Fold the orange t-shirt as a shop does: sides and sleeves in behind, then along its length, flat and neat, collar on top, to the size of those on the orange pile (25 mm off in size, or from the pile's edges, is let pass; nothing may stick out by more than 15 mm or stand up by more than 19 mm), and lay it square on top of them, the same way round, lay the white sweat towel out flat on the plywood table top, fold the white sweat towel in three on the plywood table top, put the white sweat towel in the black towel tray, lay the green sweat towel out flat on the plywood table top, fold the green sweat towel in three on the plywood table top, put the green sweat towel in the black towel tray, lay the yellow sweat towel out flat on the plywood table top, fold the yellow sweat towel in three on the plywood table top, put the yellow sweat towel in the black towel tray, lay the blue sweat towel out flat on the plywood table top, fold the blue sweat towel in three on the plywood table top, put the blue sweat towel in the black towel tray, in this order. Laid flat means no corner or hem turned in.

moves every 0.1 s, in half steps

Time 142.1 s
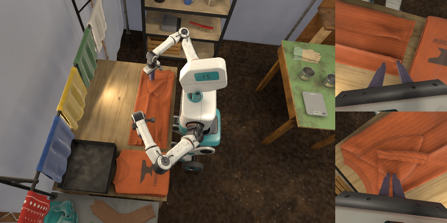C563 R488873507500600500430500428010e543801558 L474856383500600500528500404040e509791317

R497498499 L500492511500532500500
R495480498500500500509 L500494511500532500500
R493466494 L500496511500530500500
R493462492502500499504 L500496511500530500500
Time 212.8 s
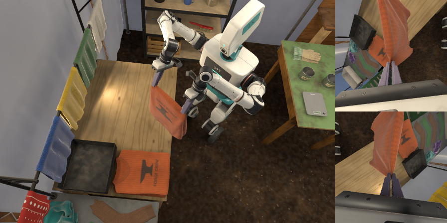C563 R496771423471591470436458435006e509733514 L539771382472591469564542564006e623741383

R502498499 L501500497500498500500 B500500566
R502498499 B500500571
L502500499 B500500575
B500500578
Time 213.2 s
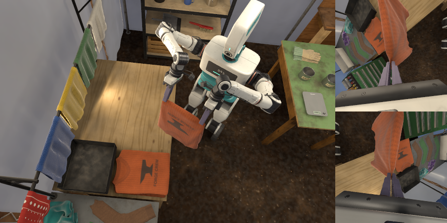C563 R514771398478591465451458423006e507733490 L564771367479591464548542577006e646741387

R502500499 L503498501 B500500580
R502500499498498501500 B500500580
B500500579
B500500576
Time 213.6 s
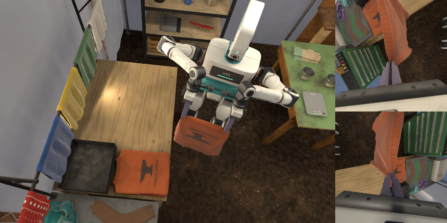C563 R540771376487591460472458414006e511733463 L596771357488591460528542586006e671741396

B500500573
B500500568
R498498501 B500500562
L498500501 B500500554
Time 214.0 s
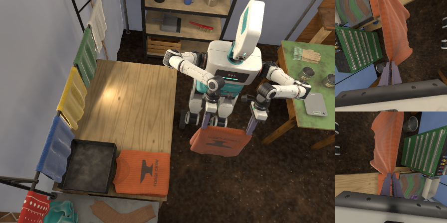C563 R566771362495591458490458410006e519733441 L625771356497591458510542590006e690741409

B500500546
R498500501500500500500 B500500537
B500500528
R498500501 B500500519
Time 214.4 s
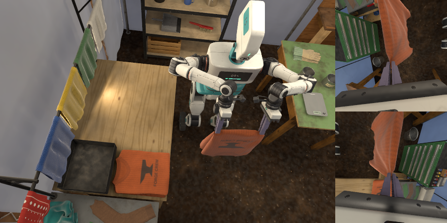C563 R582771356500591458501458409006e526733430 L641771357502591458499542591006e699741418

R496500501 L497500499 B500500509
B502500502
B508500499
B515500499
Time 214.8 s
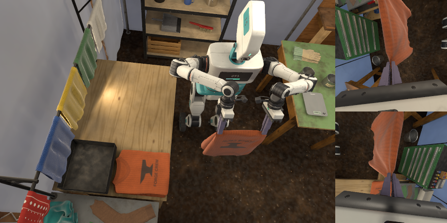C563 R583771355501590457502457410006e526733427 L642771356502591458498542591006e700741418

B521500500
B527500501
B533500500
B539500500
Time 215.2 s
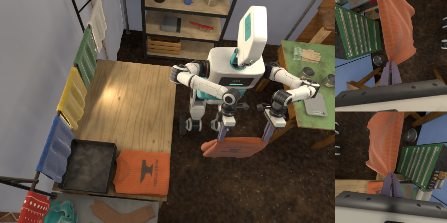C563 R584771344501591458502458409006e527733416 L643771345502591458498542591006e700741407

L499500498 B544500500
B549500501
B554500500
B558500500
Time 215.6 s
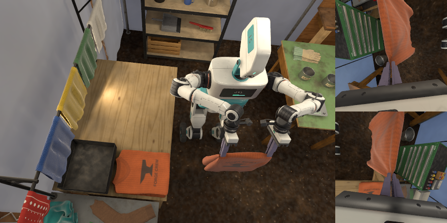C563 R584771322501591458502458409006e527733395 L643771324502591458498542591006e701741386

B562500500
B565500501
B568500500
B570500500
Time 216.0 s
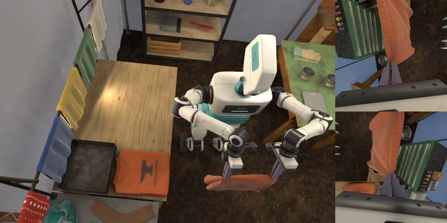C563 R585771294501591458502458409006e528733367 L644771296503591458498542591006e702741358

B572500500
B573500501
B573500501
B572500500
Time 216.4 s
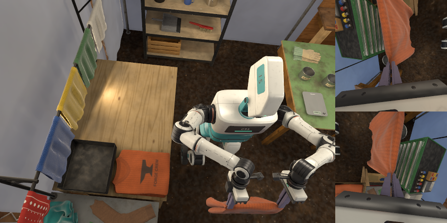C563 R586771262501591458503458409006e529733335 L645771264503591458498542591006e703741326

B572500500
B571500500
B569500500
B566500500
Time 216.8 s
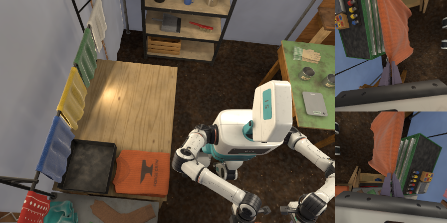C563 R587771231501591458503458409006e530733304 L646771233503591459498542591006e704741295

B563500500
B560500501
B556500501
B551500500
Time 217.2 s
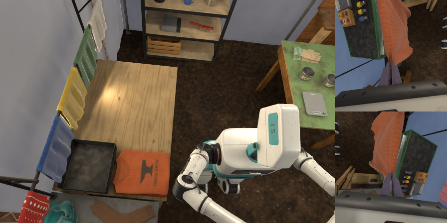C563 R588771204501591458503458409006e531733277 L647771206503591459497542591006e705741269

B546500500
B541500500
B536500500
B530500500
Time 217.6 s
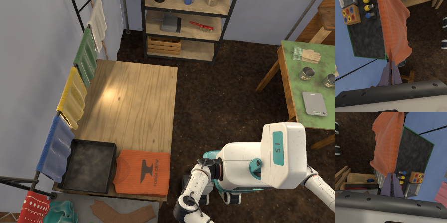C563 R589771186501591458503458409006e532733259 L648771188503591459497542591006e705741250

B524500500
B518500500
B511500500
hold
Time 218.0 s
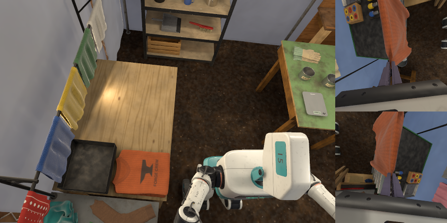C563 R589771178501591458503458409006e532733251 L648771179503591459497541591006e705741242

B501500497
B500500492
B500500485
B500500478
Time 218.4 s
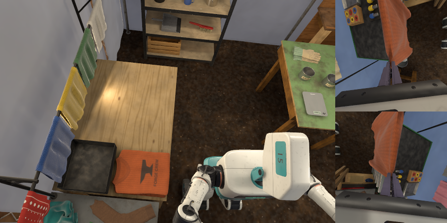C563 R586771179500591458501458409006e531733253 L645771179502591458500542591006e704741240

L498500501 B500500472
R496498501 B500500466
B500500460
B500500454
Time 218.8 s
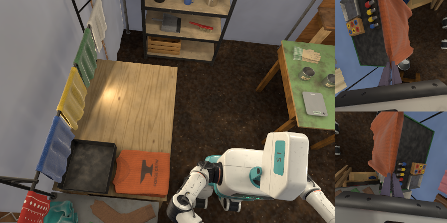C563 R572771183496591458492458410006e524733263 L631771178497591458509542591006e696741232

B500500449
L498498501 B500500444
L498498501500502500500 B500500439
B500500435
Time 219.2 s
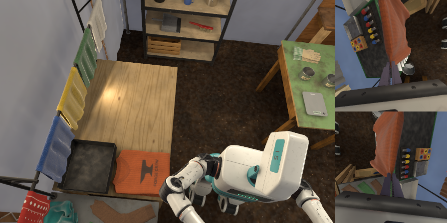C563 R551771194489591459477458412006e517733280 L608771179490591460524541588006e681741222

R499500503500502500500 B500500431
B500500427
L498500501 B500500423
B500500421
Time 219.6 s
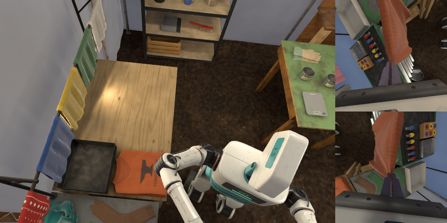C563 R526771213480591463458458420006e512733305 L578771186482591463543541580006e659741212

B500500419
B500500418
B500500416
B500500415
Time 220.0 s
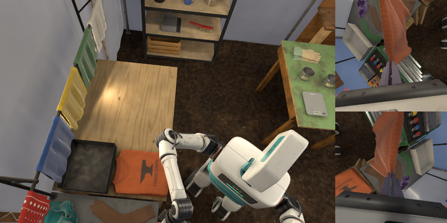C563 R504771241472591469439458433006e513733333 L548771201473591468561541567005e632741206

B500500415
B500500416
B500500417
B500500418
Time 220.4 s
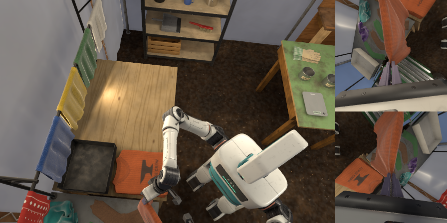C563 R489771274465591477424458451006e522733361 L521771224466591476577541549005e604741208

B500500420
B500500422
B500500425
B500500428
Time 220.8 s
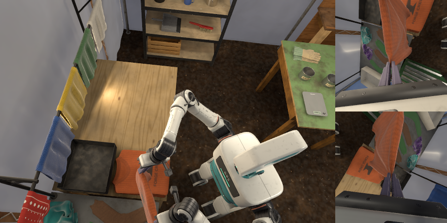C563 R484771307460591486414458470006e535733384 L503771251461591485586541530005e580741216

B500500432
B500500436
B500500440
B500500445
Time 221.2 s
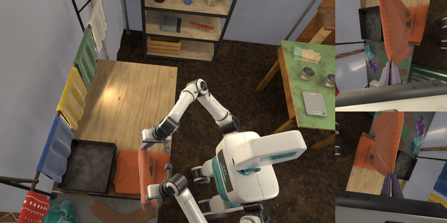C563 R485771335458591494410458487005e551733400 L493771277459591493590541512005e561741227

L501500497 B500500450
R499500498 B500500456
B500500462
B500500468
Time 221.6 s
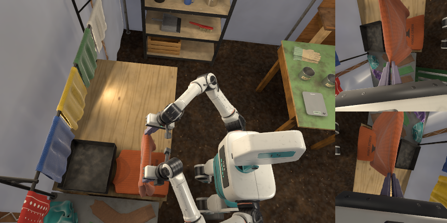C563 R489771354458591500409458500005e563733409 L489771295459591499591541500005e550741236

B500500474
B500500481
R499498498 L501498497 B500500487
B500500493
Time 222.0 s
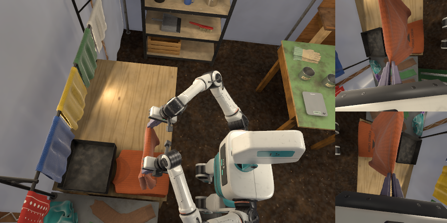C563 R492771362458591503410458506005e569733412 L488771303459591501591541494005e545741240

hold
hold
hold
R500500500
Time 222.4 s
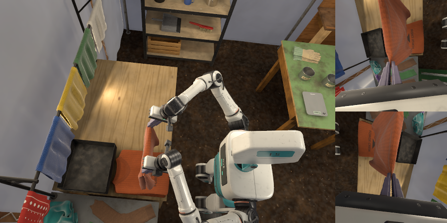C563 R492771362458591503410458506005e569733412 L488771303459591502591542494005e545741241

hold
hold
hold
hold
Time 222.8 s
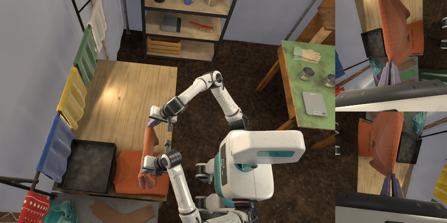C563 R492771362458591503410458506005e569733412 L488771303459591502591542494005e545741241

hold
hold
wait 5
R490496497499500503500 L490496497499500503500
R480492497500500506500 L479492496500500506500
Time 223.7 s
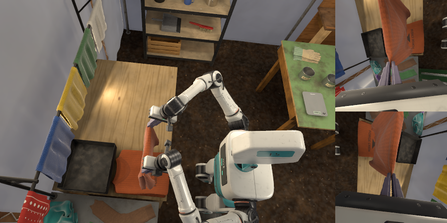C563 R491771362457590503410457506005e569733412 L487771303458591501591542494005e545741241

R473490496501500508500 L473490496501500508500
R470490495501500508500 L470490495502500510500
R467488494500500511500 L468488496502500510500
R464486495500500511500 L465486495500500511500
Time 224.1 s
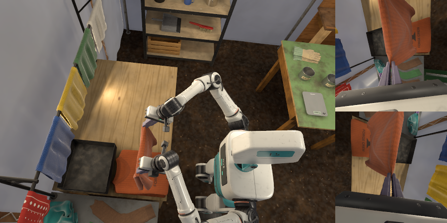C563 R484769361452587503413452505005e567733410 L481768302452588502588548495005e545741241

R462486496500500511500 L464488495500500511500
R459488495500500511500 L459488495501500513500
R458488493501500513500 L457488494501502513500
R457488494502500514500 L457488494501502513500
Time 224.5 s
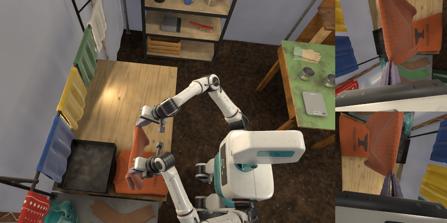C563 R476766360445583503417445505005e565734407 L472766301445584503583555494005e544742241

R455488495502500514500 L455488495502500514500
R453488495499500513500 L453488495502500514500
R451490496499500513500 L451490496502500514500
R449492497502500514500 L451490496502500514500
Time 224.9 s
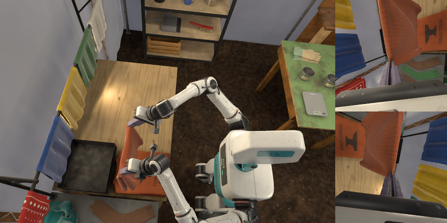C563 R465764359437578503422437505005e562735403 L462764300437578504578563495005e543743242

R448492495502500516500 L448492495502500516500
R448492495500500517500 L448492495500500517500
R448494495500500517500 L448494495500500517500
R448494495501500519500e490504485 L449494497501500519500
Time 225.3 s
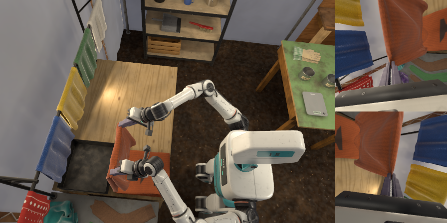C563 R454762358429570504430429504005e558737400 L451762299429570504570571495005e542745243

R447494496501500519500e490504485 L447494496501500519500
R449492497500500517500 L448494495501500519500
R450496499500500517500 L450496499500500517500
R450498499500500517500 L452496498502500516500
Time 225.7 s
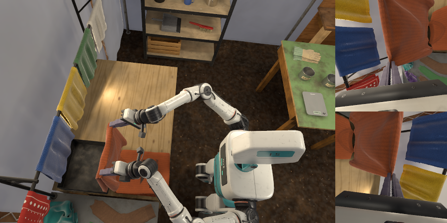C563 R443761357421561505439421504005e556739397 L439761298420560504560580496005e540748243

R454498497500500517500 L452498500502500516500
R456498498500500517500 L454500499502500516500
R457500500502500516500 L459498499500500515500
R460500501502500514500 L461500501500500515500
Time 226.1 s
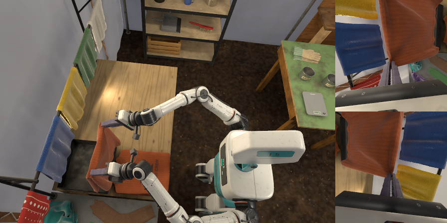C563 R433761357414551505449414503005e552742394 L429761298414551505551586497005e538751245

R463502500501500513500 L462502502502500514500
R466502501501500513500 L463502500502500514500
R468504502501500513500 L468504500501500513500
R470502501501500513500 L470504501500500511500
